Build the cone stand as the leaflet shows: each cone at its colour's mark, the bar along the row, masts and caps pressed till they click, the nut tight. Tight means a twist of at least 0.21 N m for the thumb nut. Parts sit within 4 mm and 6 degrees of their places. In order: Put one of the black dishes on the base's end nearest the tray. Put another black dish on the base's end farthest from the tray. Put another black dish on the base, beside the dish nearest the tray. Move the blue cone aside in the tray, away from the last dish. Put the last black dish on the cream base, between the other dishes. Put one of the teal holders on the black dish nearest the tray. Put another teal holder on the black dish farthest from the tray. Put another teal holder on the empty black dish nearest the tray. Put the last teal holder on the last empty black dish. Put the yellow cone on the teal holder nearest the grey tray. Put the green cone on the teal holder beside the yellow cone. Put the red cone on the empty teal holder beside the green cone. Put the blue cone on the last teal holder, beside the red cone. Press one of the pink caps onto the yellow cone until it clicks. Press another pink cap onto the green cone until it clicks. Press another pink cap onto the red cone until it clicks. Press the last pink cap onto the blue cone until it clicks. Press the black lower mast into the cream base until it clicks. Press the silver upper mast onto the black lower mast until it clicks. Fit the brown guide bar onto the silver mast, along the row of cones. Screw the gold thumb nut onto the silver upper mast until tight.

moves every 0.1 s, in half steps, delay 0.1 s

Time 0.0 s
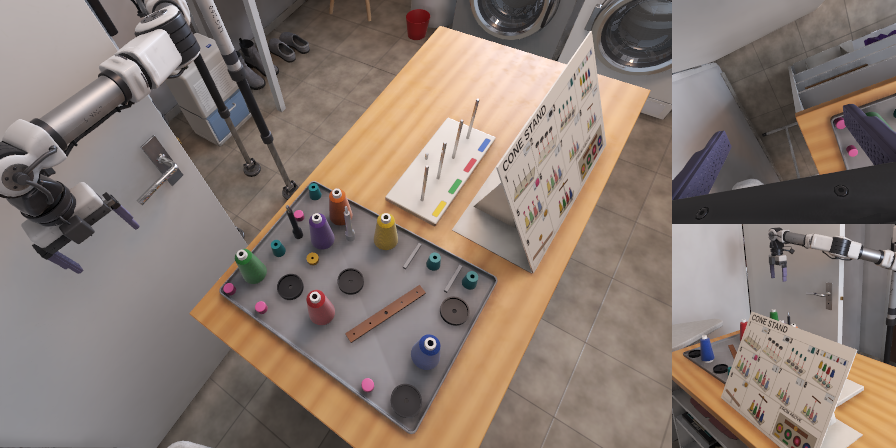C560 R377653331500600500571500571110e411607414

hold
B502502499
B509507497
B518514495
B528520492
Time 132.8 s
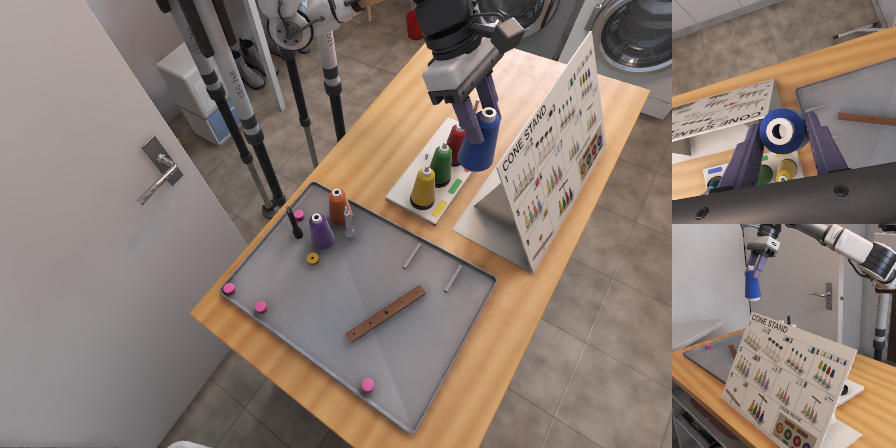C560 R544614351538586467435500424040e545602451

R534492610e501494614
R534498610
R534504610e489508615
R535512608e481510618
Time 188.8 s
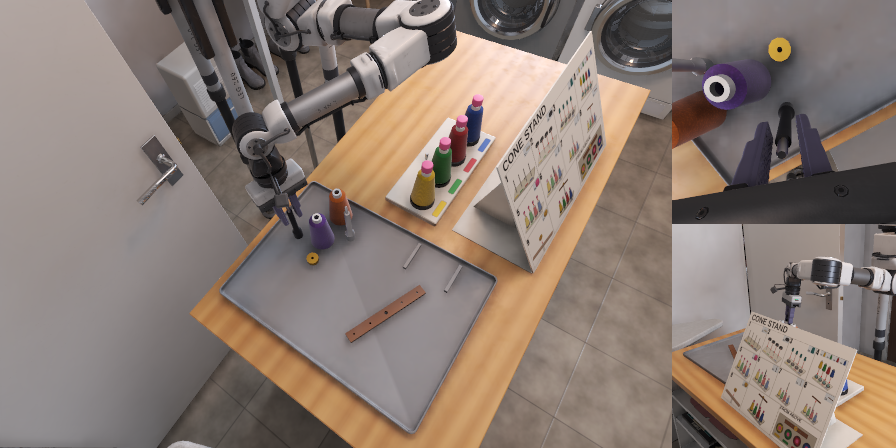C560 R456684361510599486418500443019e530612410

hold
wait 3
R500488500
R500472500
R504444502
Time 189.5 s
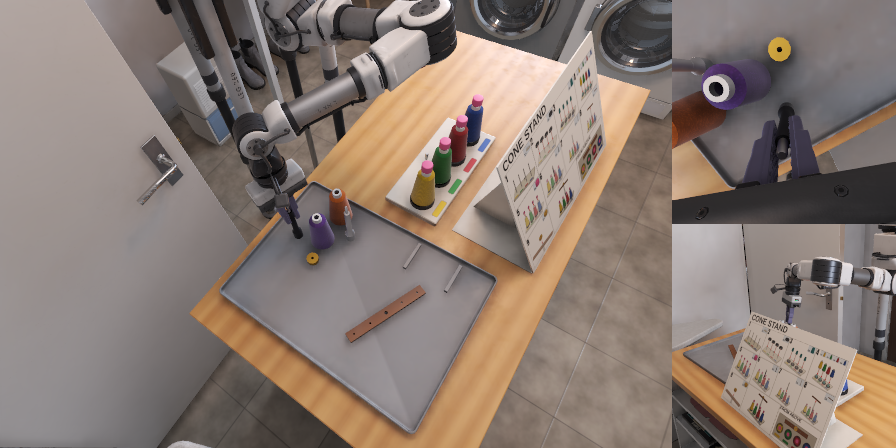C560 R456684361510599486418500443012e530612410

R509422505e505470522
R520406512e514466535
R535404520500498500500e521464550
R552410532e531468568
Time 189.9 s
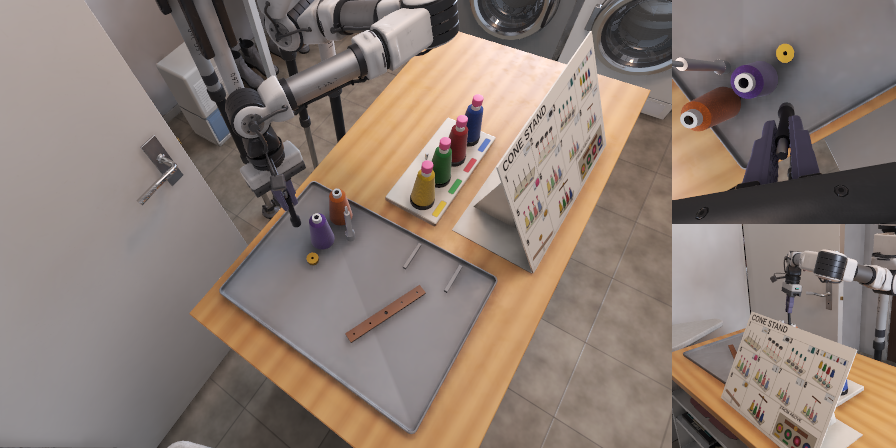C560 R457672361509599486418500443012e531606414

R567424540500498500500e538480580
R580440546500498500500e543492592
R586456551502496499500e545504598
R592470554502496499500e542514603
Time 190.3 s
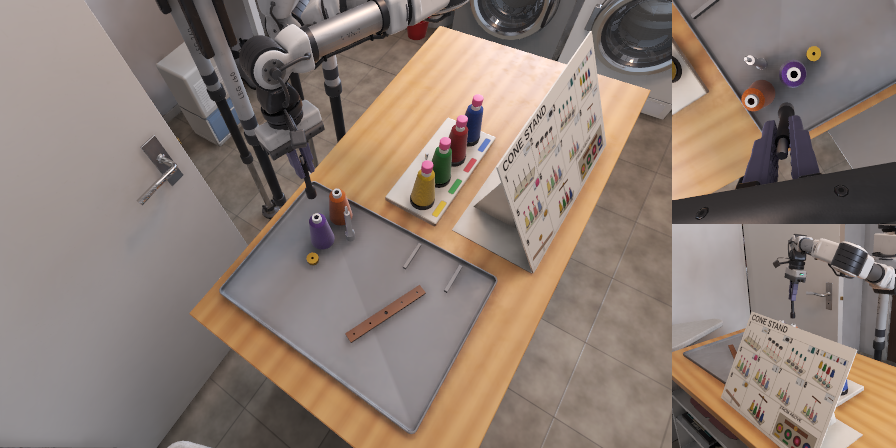C560 R471653369509598485419499442012e539602431

R594478557e538524606
R597488557500496500500e534534610
R597498557
R597506557502496499500e513522619
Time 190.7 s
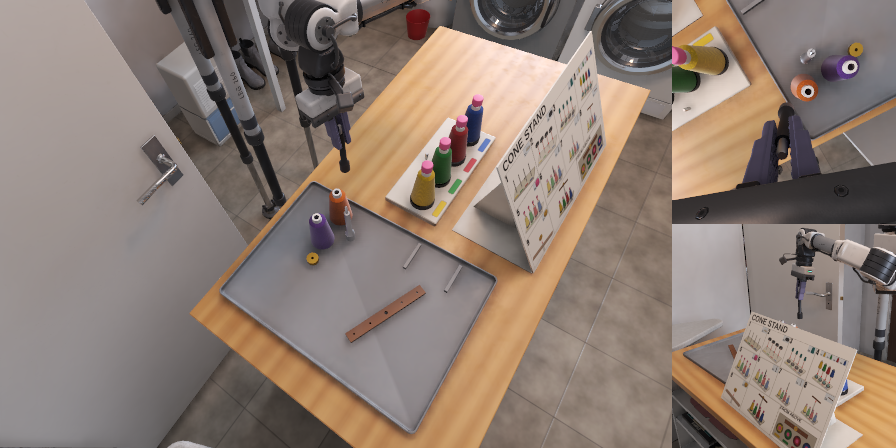C560 R487648379510598485420499441012e547607453

R594512557e500510622
R594518557502496499500e496522618
R593524555
R592532554500498500500
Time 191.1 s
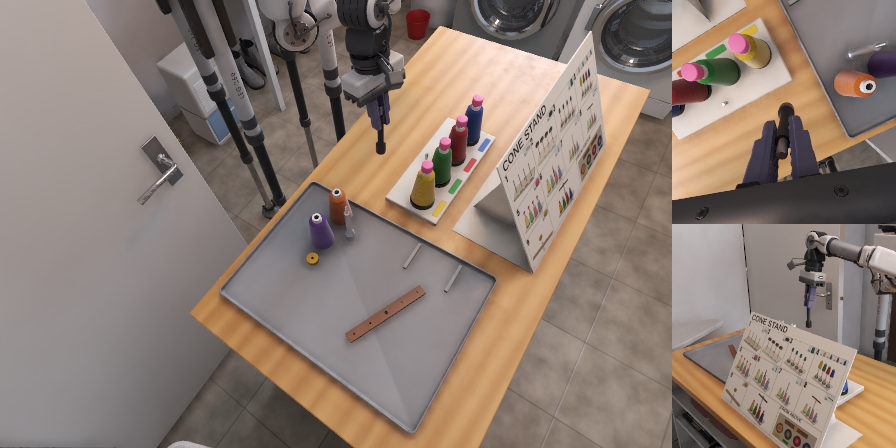C560 R510650393510598486421499438012e548612477

R590540552500498500500
R583550550500496500500
R574558545
R557564534502498499500
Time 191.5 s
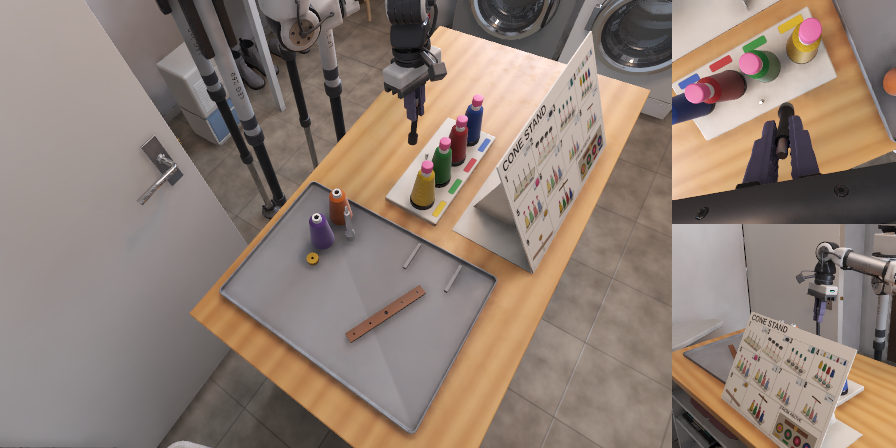C560 R528658404510598486422499437012e545623496

R539564522
R519554510
R505538503
R500518500
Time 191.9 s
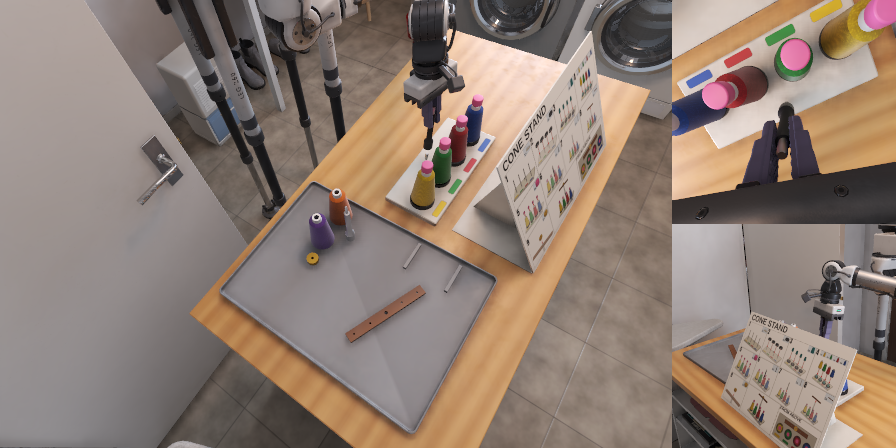C560 R537671409510599487423499436012e543632504

hold
hold
R500504500
R500508500
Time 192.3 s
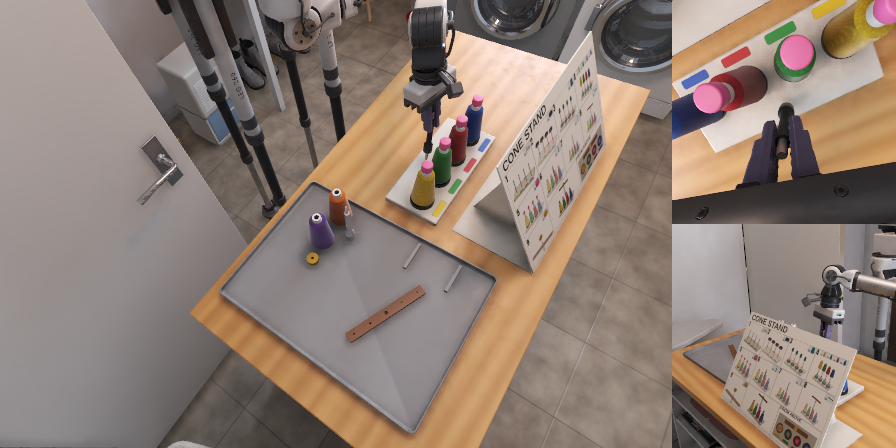C560 R537673409511599487423500436012e542633505

R500512500
R500512500
R500514500
R500516500
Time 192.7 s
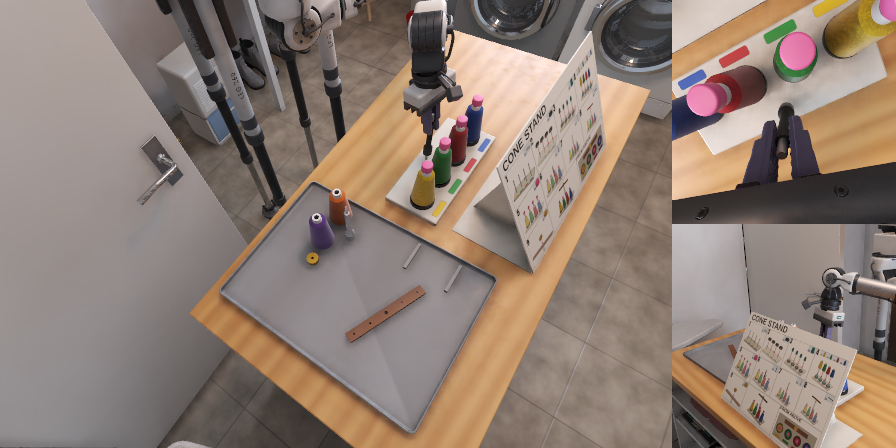C560 R537676409511599487423500436012e542634505

R500520500
R500524500
R500524500
R500524500
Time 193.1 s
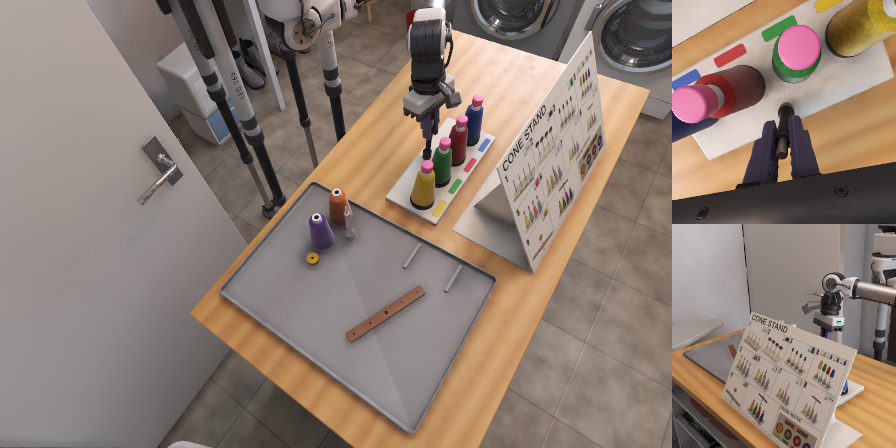C560 R537680409511599487423500436012e542636505

R500522500
R500524500
R500526500500500500500
R500522500
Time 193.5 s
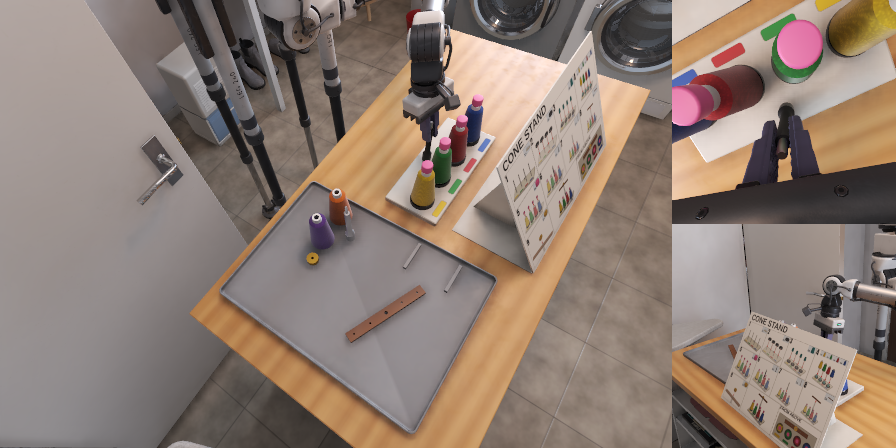C560 R537681409511598486423499436012e542637505

R500510500
R500498500e501504494
R500494500
hold
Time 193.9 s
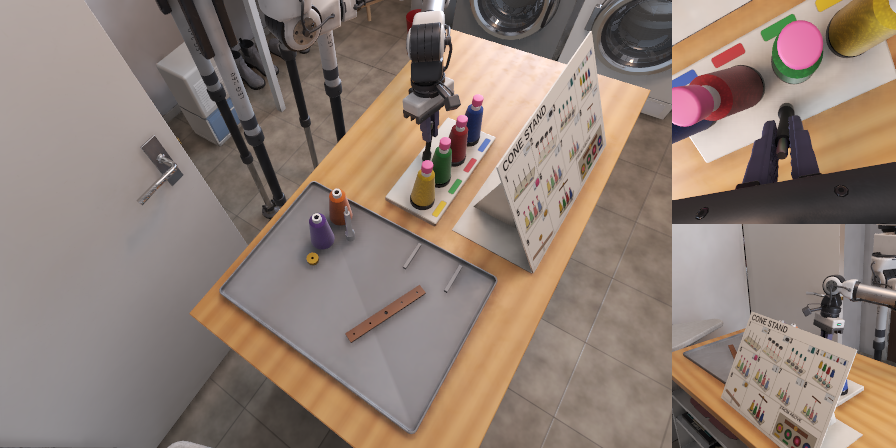C560 R537681409511598486423500436012e542638506

hold
R500494500500500500511
hold
hold
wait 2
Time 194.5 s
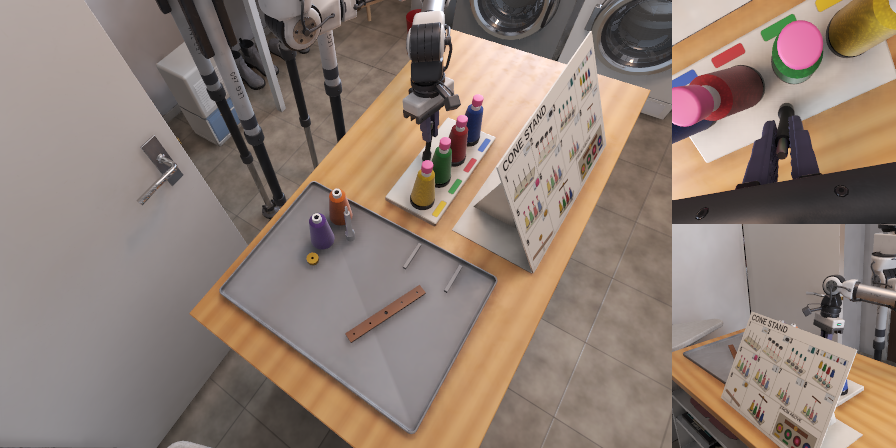C560 R537681409511598486423499436012e542638506

hold
hold
hold
hold
R500488500
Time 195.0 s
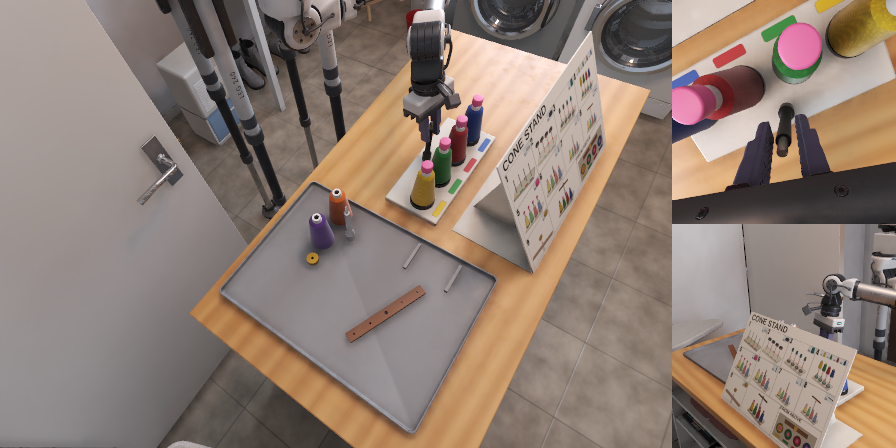C560 R537680409511598486423499436023e542638506

R500472500
R500450500
R499432498
R492430491
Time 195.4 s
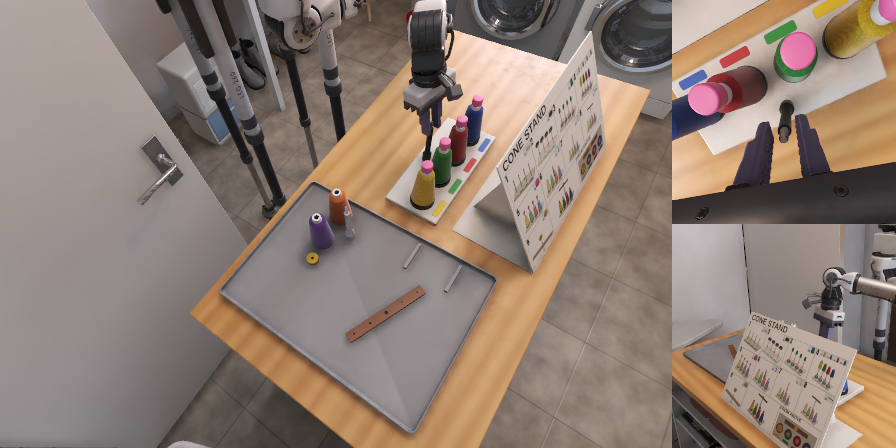C560 R537675409511598486423500436023e542635505

R481438480
R461450459
R444458442
R434468430
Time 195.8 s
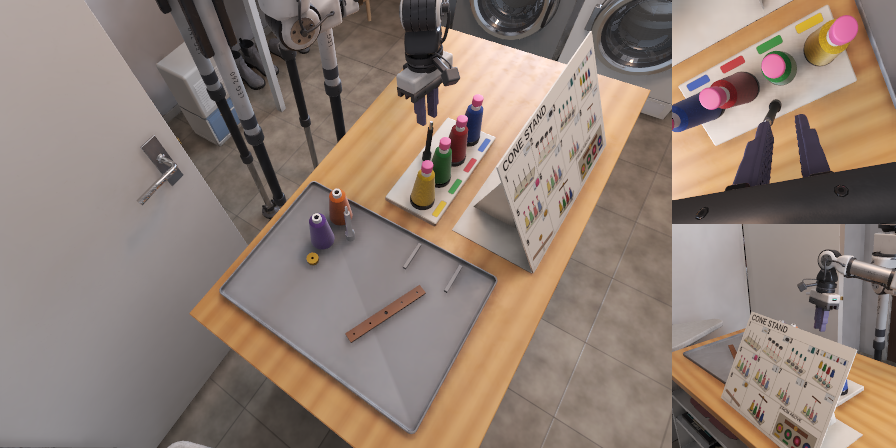C560 R533662405511598486423499436023e545626499

R427476425
R425484422
R425490422500500500503e509470389
R425496422
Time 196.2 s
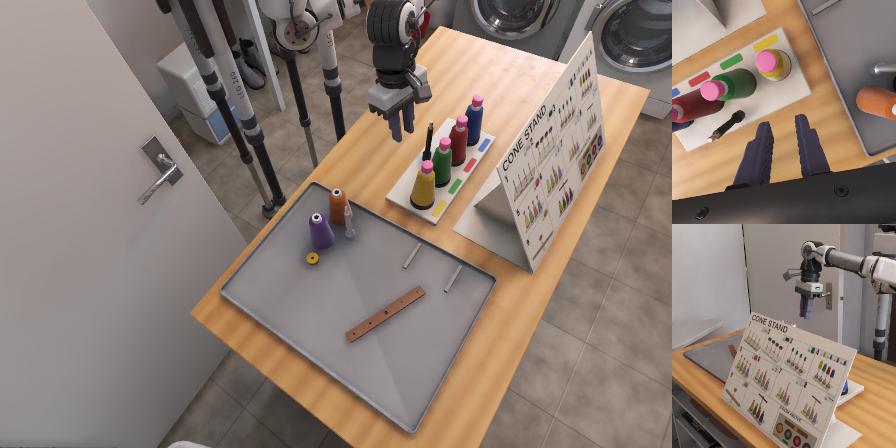C560 R517656388511598486423500436023e549616478

R422500422
R424502420
R425508422
R427516425498500501500
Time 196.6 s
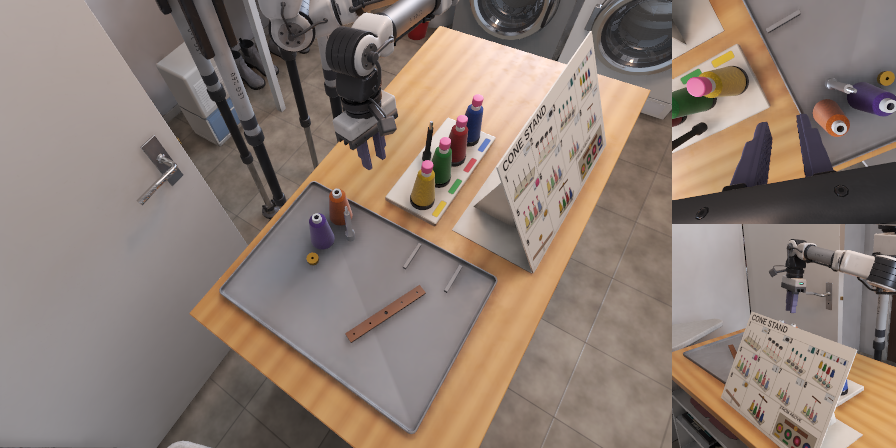C560 R501656371511599487423500436026e548610454

R433524431
R448534447
R465538464e488516451
R483538483e497522474
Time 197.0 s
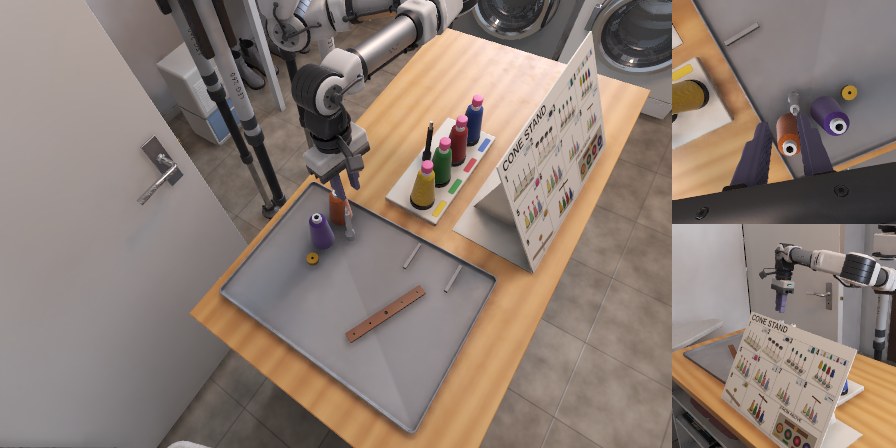C560 R488662359511599487423500436026e543609435

R495530494
R500518500
hold
hold
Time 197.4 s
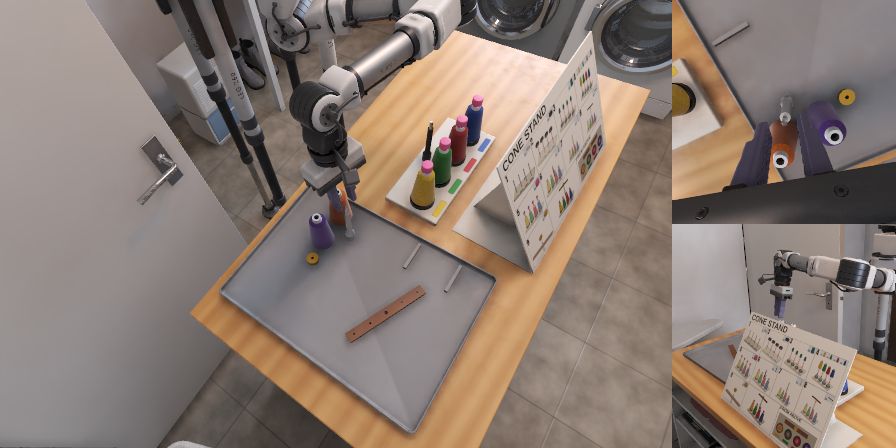C560 R487667357511599487423500436026e542612431

hold
R500512500
R500524500
R500542500
R500554500
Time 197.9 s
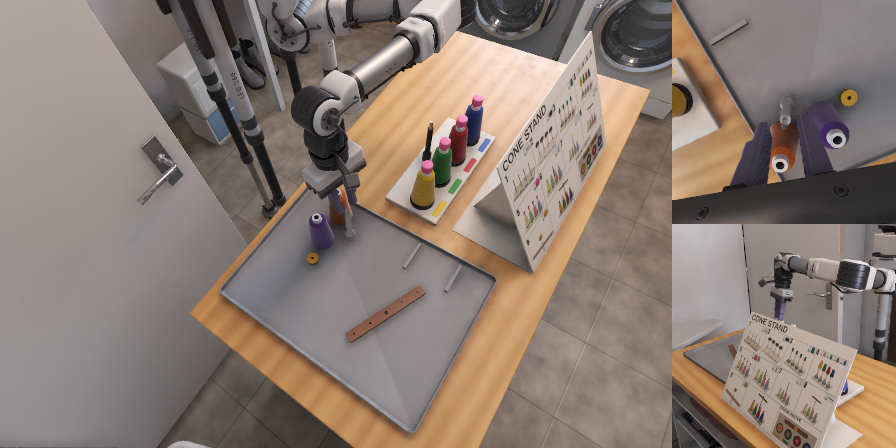C560 R487670357511599487423500436026e543613431

R500560500
R500556500
R500542500
R500526500500500500474
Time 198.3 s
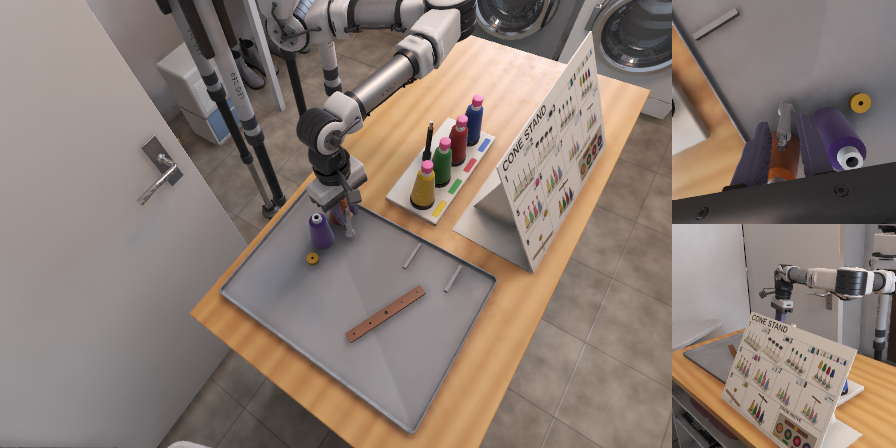C560 R487682357511599487423500436026e543618430

R500512500
R500504500
R500502500
hold
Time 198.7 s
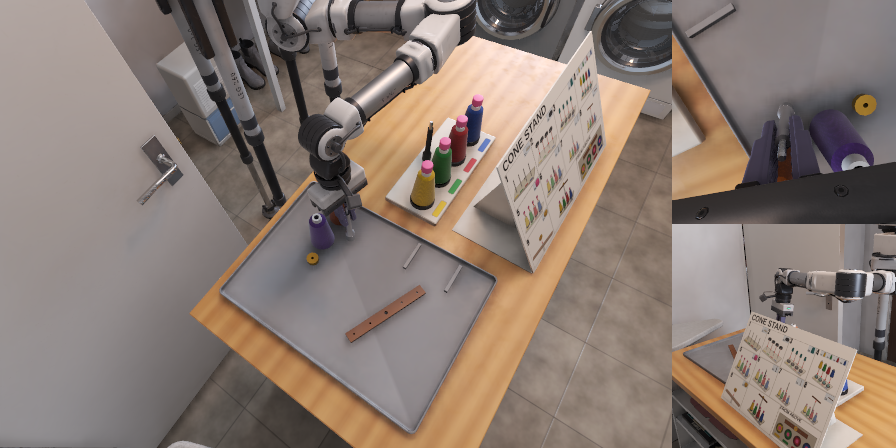C560 R487684357511599487423500436012e544620430

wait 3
R501488502
R504472505
R517448517500498500500
R530430533500496500500
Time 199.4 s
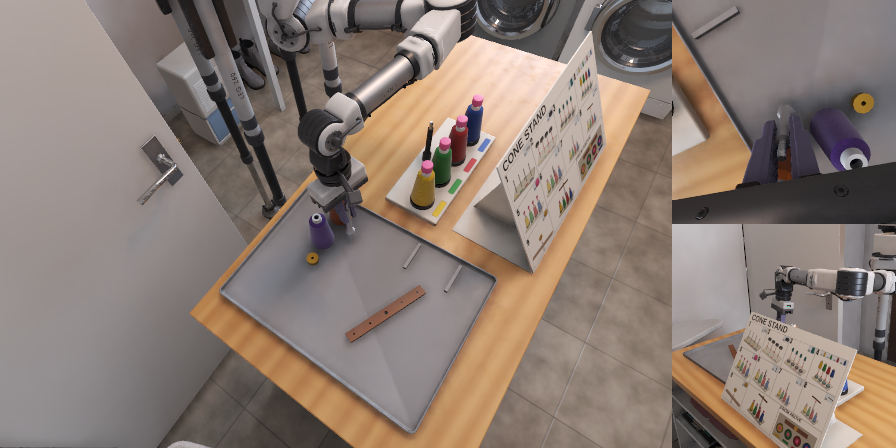C560 R487682358511599487423500436012e544618431

R547422547500496500500
R557426559500494500500e518474587
R563432567500494500500e517484595
R566434567502494499500e514488598
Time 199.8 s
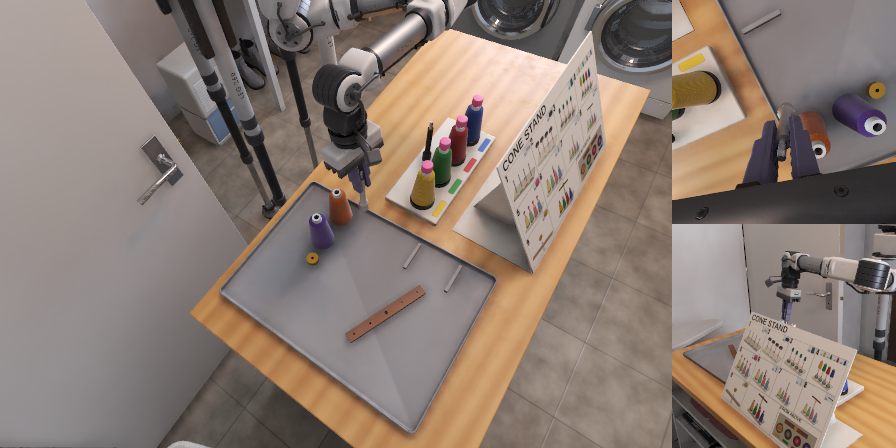C560 R496667366511598486425499434012e547612445

R569438570502492499500
R570442572503492500500
R571446573501492502500
R571448573500494500500
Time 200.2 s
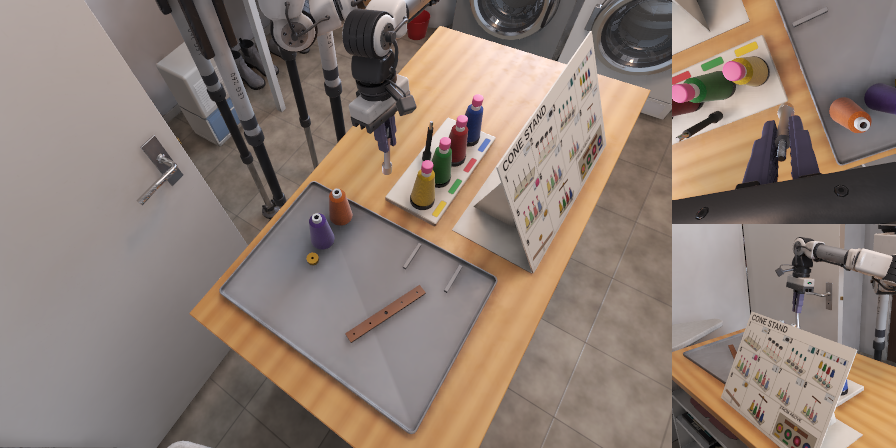C560 R510654381512598487429499430012e548610466

R573452575500492500500
R574456576502492499500e473482603
R573464575502492499500e467478598
R567472569502494499500
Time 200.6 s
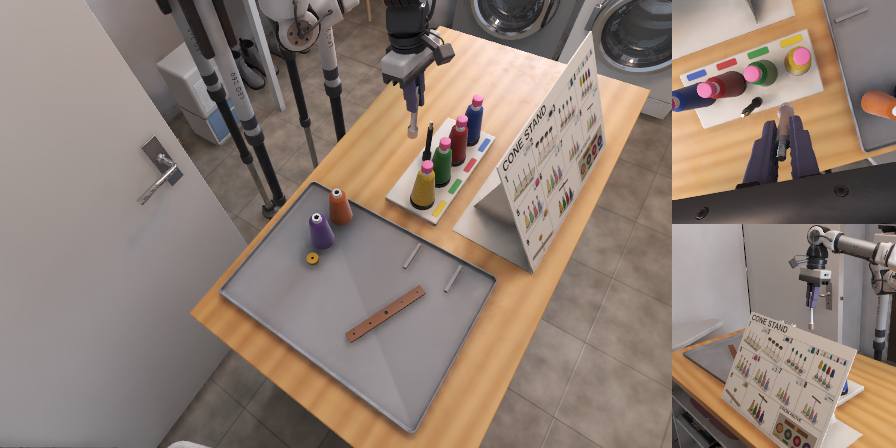C560 R527643398513598488433499426012e545609487

R553492555500494500500
R538512539e481508549
R521526522e480490535
R506528508e485486520
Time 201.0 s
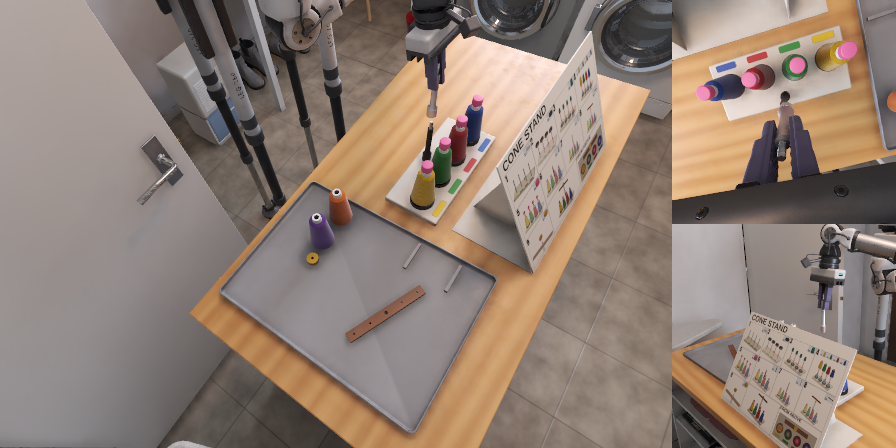C560 R537643409513598488435499424012e540610501

R500518500
hold
hold
R500500500
hold
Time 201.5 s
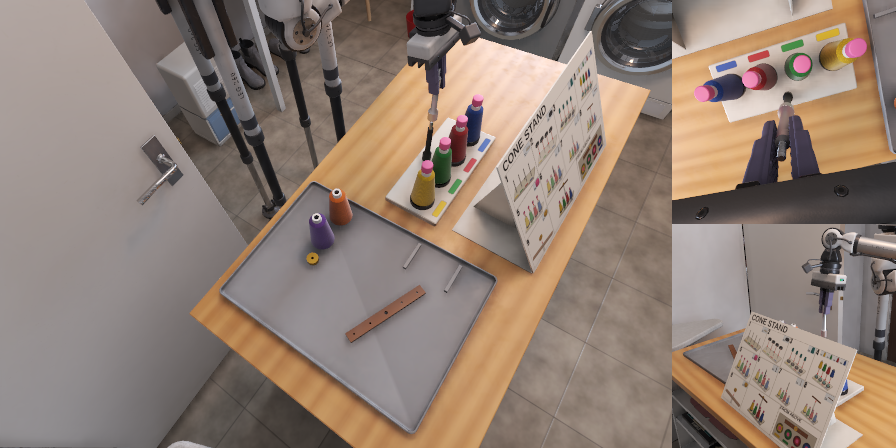C560 R537646409513598488435499424012e538608504

R500504500
R500506500
R500510500
R500514500501500502500
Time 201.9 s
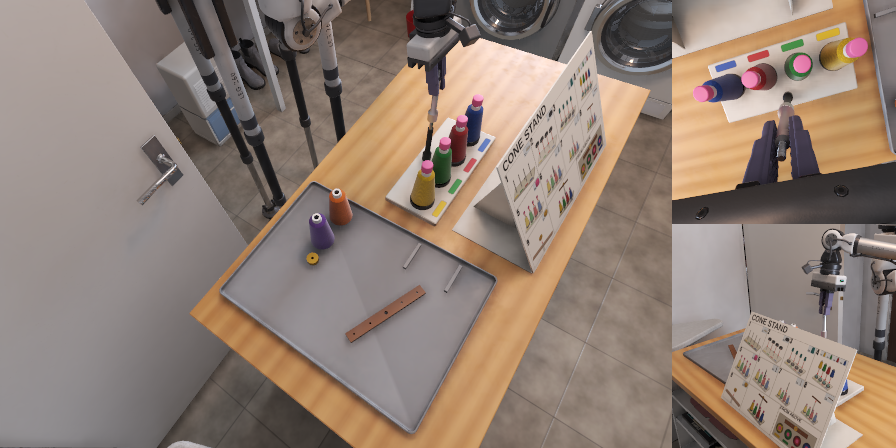C560 R537646409513598488435499424012e539609504

R500516500
R500518500
R500520500
R500522500
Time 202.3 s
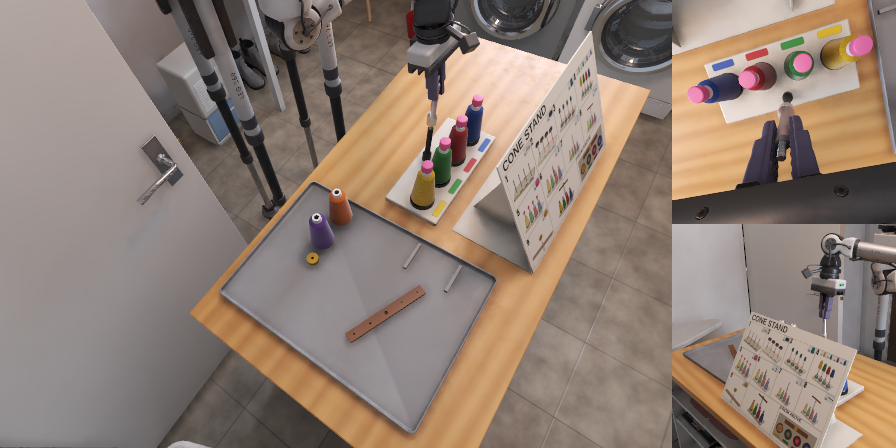C560 R537650409513599489435499424012e539610504

R500522500
R500524500
R500522500
R500526500
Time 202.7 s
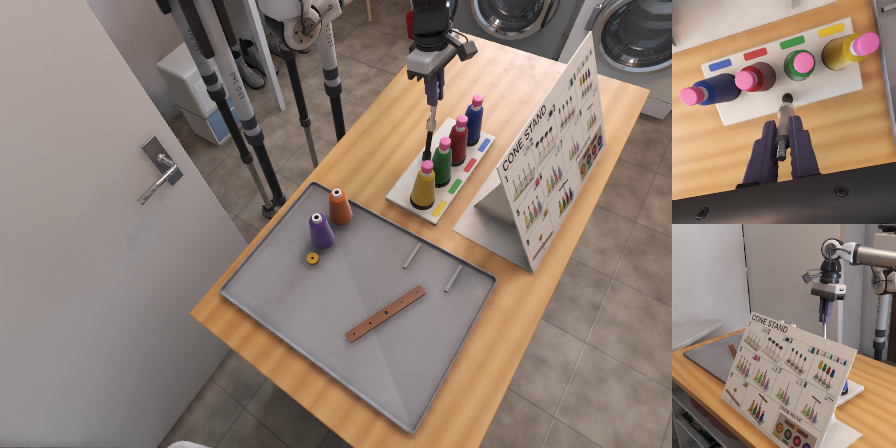C560 R537654409513598488435499424012e539612504

R502526499
R500524500
R500510500
R500498500501500502500
R500496500
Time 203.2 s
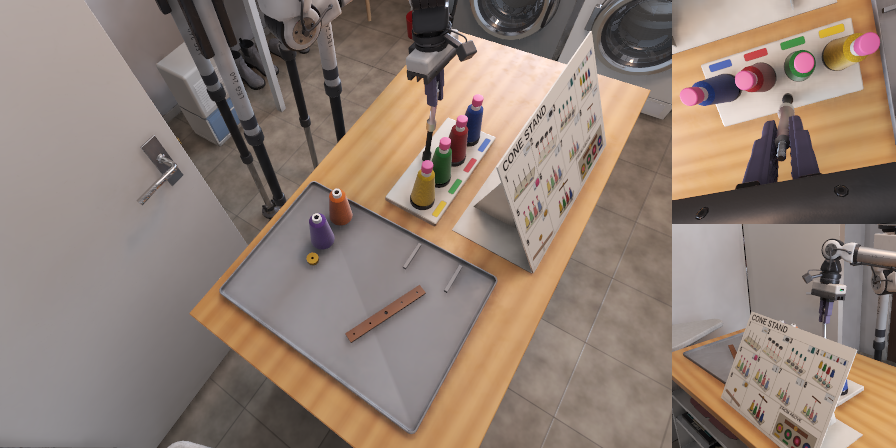C560 R537654409513598488435499424012e539612504

R500494500
hold
hold
R498494501500500500511
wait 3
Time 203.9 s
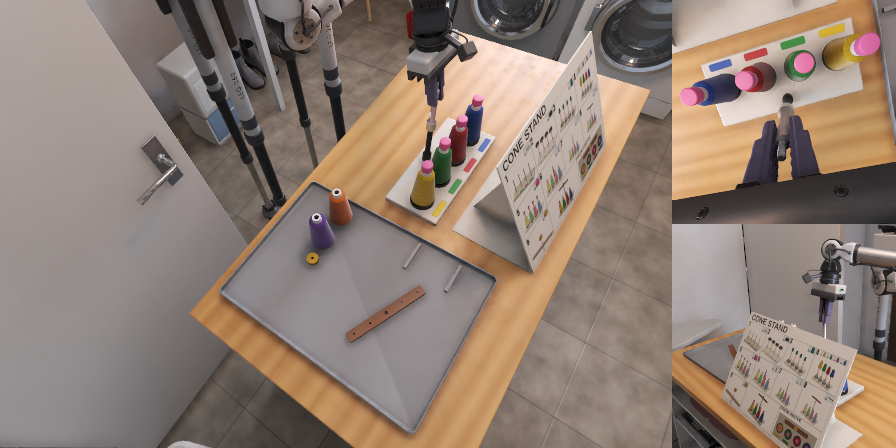C560 R537654409513598488436499424012e539612504

hold
R500502500
hold
hold
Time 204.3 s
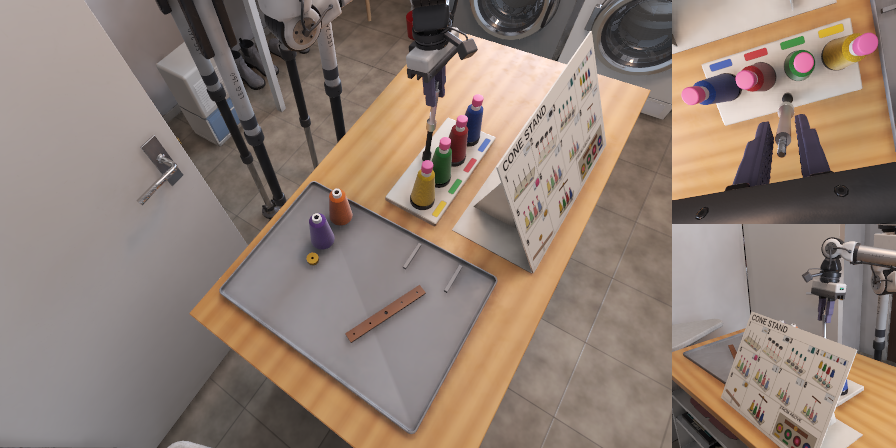C560 R537653409513598488436499424023e539611504

hold
R500488500
R500472500
R500446500
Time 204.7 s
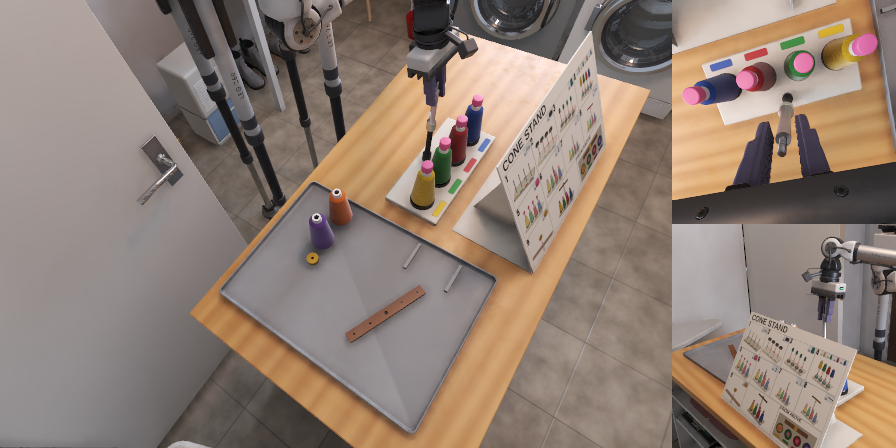C560 R537651409513598488436499424023e539611504

R499428498
R497426490500496500500
R492436475500490500500
R486450455501482502500
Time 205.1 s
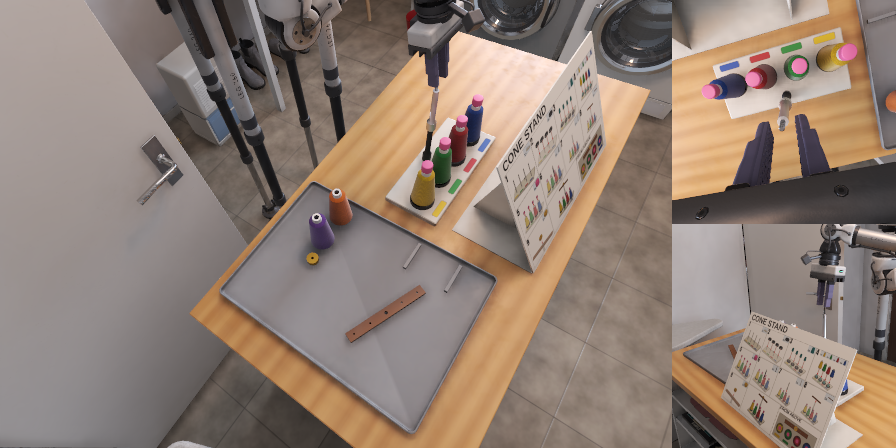C560 R537638408513598488437499422023e538604502

R478462433501476502503
R473476414501470502500e516464401
R469490403501466502504e521480384
R467502398501462502500e521496376
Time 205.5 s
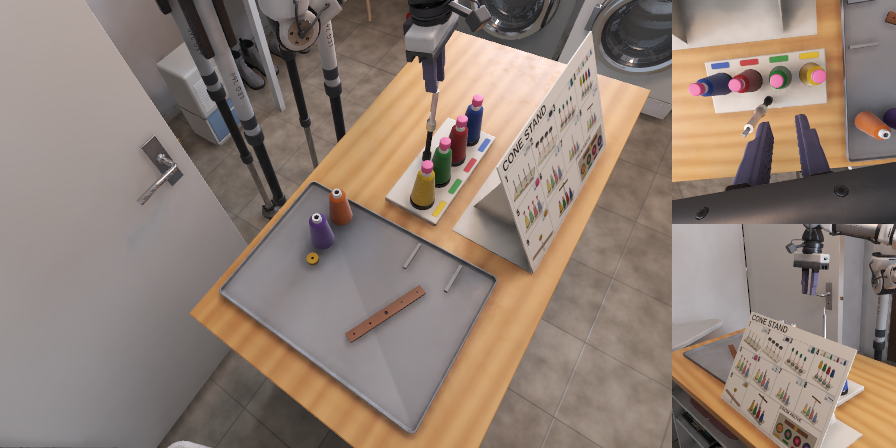C560 R532631393514599492452500412023e539594487

R467510398500462500506e513500375
R466518396498462501500e502498384
R467522398498464501500e492494390
R467528400498464501500e494516386
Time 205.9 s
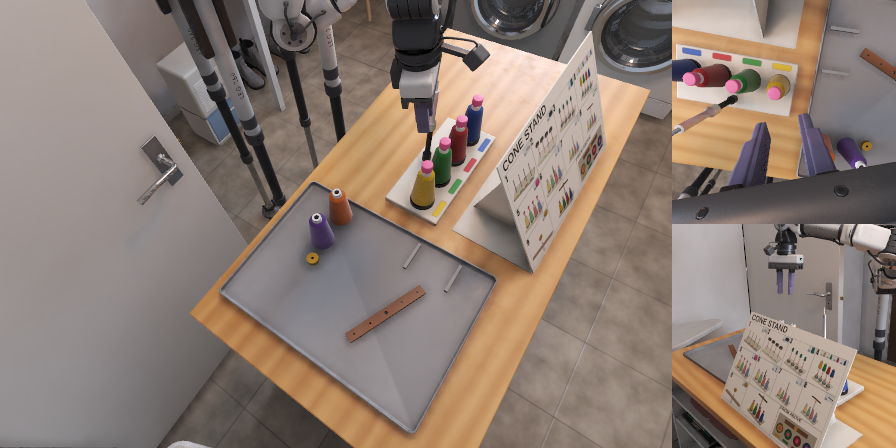C560 R525633372514599497478500402029e542593462

R468534402498464501504e490524388
R469540403500464503500e481520396
R469542403498466501500e472514401
R469548406498466501500
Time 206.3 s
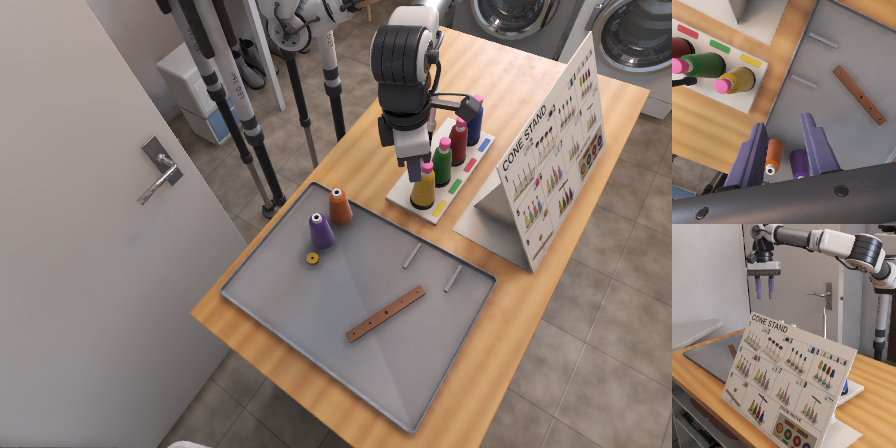C560 R518640351513599501504501400033e539596439

R469552409498468501500
R471558412498468501500
R474564415498470501500
R475570420498472501500
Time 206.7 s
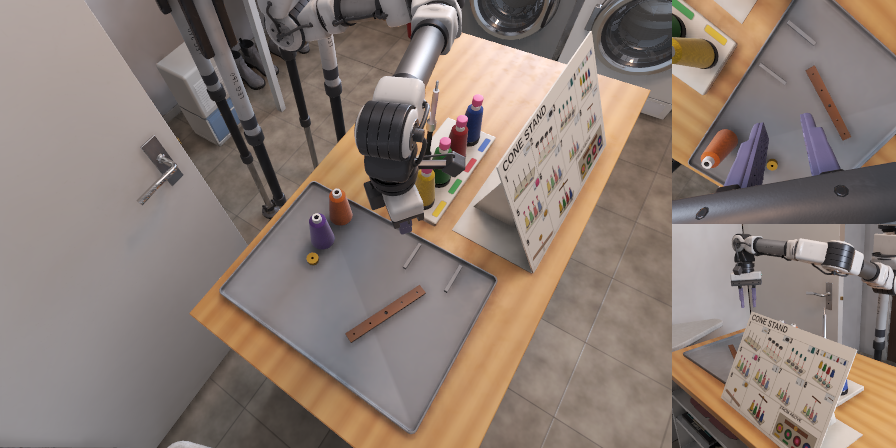C560 R512651333511599504527501404033e532601419

R476578424498472501500
R479584431498476501500
R481590440497478500500
R486598452497482500500
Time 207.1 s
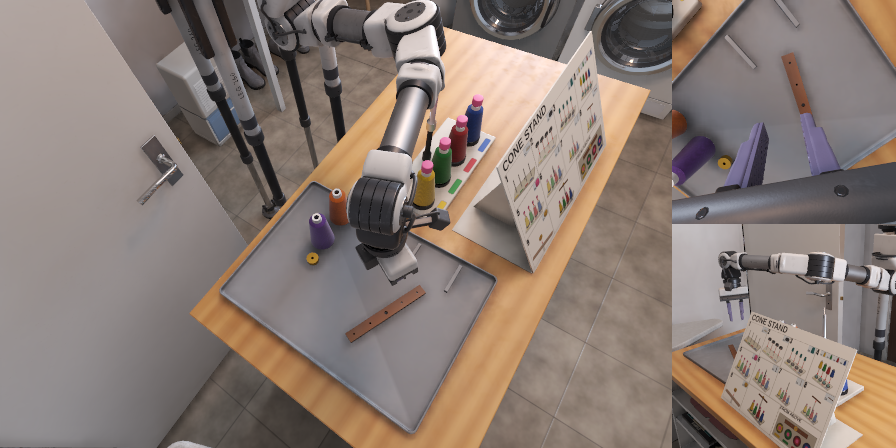C560 R507667318509599506544501410033e524610404

R491602464498488501500
R495600478498494501500
R497592490
R500568497497498500500
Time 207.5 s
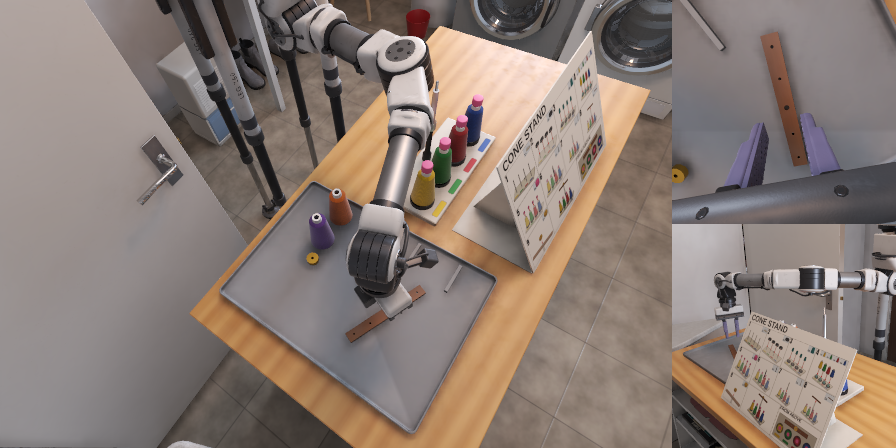C560 R505685311509599506551501414033e519621396

R502542499
R501518502
hold
hold
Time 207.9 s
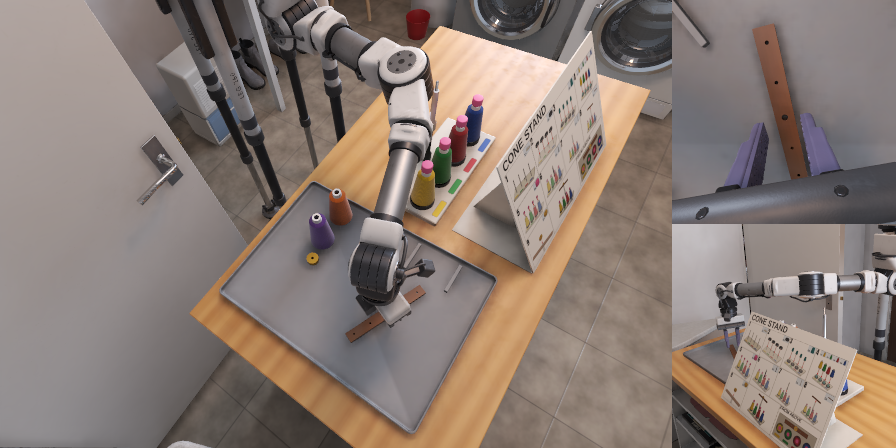C560 R505696311509599505552500415033e519626396

R502500499
hold
R500502500
R500508500
